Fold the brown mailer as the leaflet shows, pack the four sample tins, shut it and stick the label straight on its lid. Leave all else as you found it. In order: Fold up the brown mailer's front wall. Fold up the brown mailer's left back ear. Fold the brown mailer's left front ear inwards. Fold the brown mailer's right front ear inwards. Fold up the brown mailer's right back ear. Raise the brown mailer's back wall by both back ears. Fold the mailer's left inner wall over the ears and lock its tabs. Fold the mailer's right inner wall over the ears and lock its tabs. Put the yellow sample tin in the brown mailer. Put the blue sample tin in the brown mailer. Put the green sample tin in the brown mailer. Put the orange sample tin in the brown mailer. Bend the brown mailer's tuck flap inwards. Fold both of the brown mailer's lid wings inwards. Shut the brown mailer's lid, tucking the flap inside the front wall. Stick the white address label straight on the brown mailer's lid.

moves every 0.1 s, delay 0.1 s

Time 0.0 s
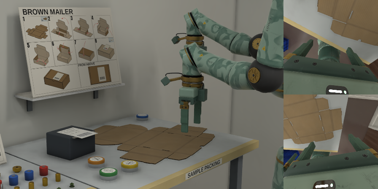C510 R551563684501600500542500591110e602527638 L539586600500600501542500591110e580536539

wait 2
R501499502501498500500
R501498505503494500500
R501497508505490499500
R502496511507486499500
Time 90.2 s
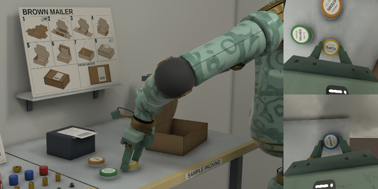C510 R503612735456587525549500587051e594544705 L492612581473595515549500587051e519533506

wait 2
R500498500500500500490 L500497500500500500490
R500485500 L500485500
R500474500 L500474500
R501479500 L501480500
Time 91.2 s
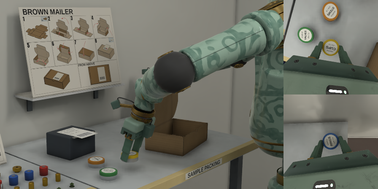C510 R503605735456587524549500587050e596542708 L492605581473595515549500587050e519530505

hold
hold
R501499500
hold
hold
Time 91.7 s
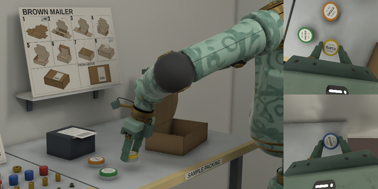C510 R503605735456587525549500587050e596542708 L492605581473595515549500587050e519530505

R501499499
hold
hold
L503477503
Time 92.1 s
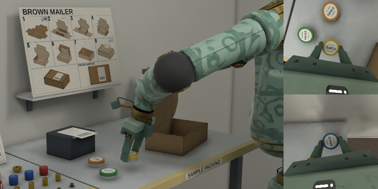C510 R503605735456587525550500587050e597542708 L492605581473595515549500587050e519530505

L508458509
L520464523e489487515
L532482537e485498532
L537494544e485506542
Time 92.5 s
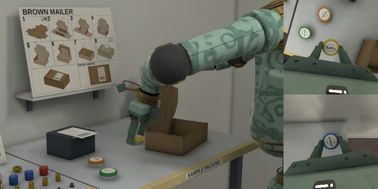C510 R503605735456586525549500587050e596542708 L497592588473595515549500587050e517526506

L538498545
L538499544
R502495499 L538499545
R507477496 L537500546
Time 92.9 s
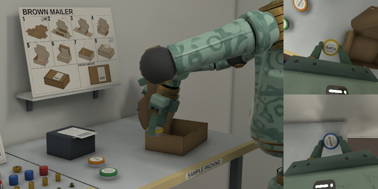C510 R503605735456587525549500587050e596542708 L513591607473595515549500587050e511529526

R514460490 L535500547
R530467479e534489523 L534503546501499500500
R544485469500499499500 L532510542
R552498464 L522527529
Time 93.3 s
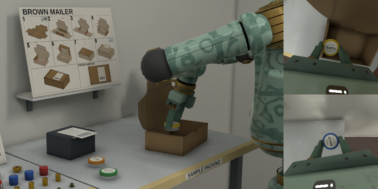C510 R512593729456586525550500587050e606538715 L528593627473595515548500588050e512532550

R552501463 L510541514
R551501461 L503542502
R551501460 L500532499501501500510
R548501458 L500517498
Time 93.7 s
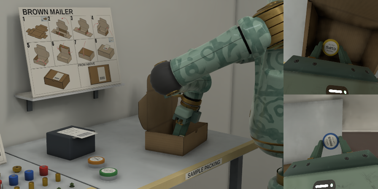C510 R533592713456586525549500587050e625537721 L532608633473595515548500588050e518542559

R545502455 L500505499500500500500
R541502452
R535501449 L500496499
R515500447e484520490 L499475499
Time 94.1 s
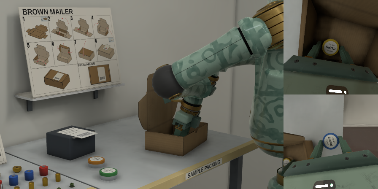C510 R552592694456586525549500587050e635537721 L532611633473595515548500588060e519544559

R491500446500499499500 L497455497
R471500448 L488454485500498500500
R461501451 L479466470500497500504
R457501453 L471481458500496500500
